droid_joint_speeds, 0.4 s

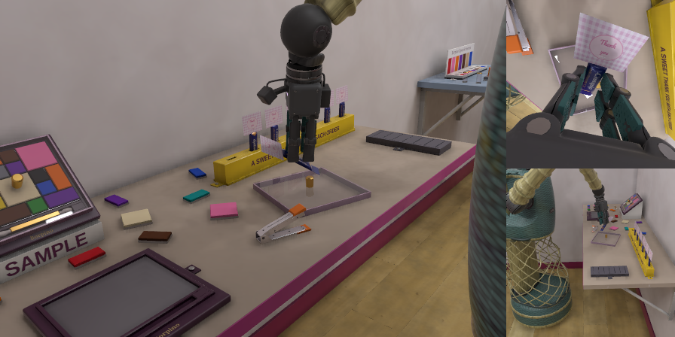R joints 133 6 54 120 -74 -52 30, 560 112 119, 21 -5 -98, 90 -37 22, 26. Torso joints 564. Base. Camera -159 508 388, 87 -35 -35, -40 -92 -5

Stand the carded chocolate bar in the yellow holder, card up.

[0.05, 0.02, -0.17, 0.00, -0.96, 0.51, 1.32, 0.79, -0.001, 0.000, 0.000, 0.000]
